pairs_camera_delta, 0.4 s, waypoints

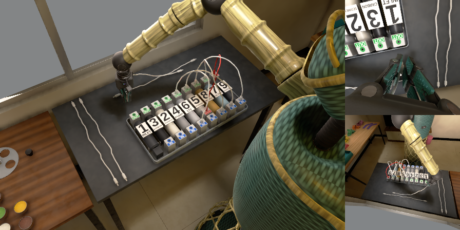R -227 -93 1429, -4 61 79, -99 6 -9, 12. Base. Camera 1295, 2 -58 -82

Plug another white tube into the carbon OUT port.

position x=+71 y=+14 z=-17 rotation rx=+18.4 ry=-15.3 rz=-14.1 grip=-12 | base forward=+0 left=+0 turn_left=+0.0
